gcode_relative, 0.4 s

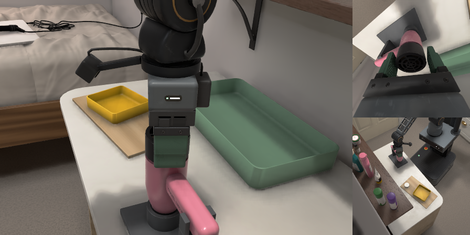R 529 -56 156, 0 0 -100, 56 83 0, 68. Camera 291 -350 403, 57 66 -49, 78 -63 5

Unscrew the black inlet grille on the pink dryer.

G91 G1 X-0.3 Y0.3 Z0.3 A-0.1 B0.1 C-47.5 S68.2
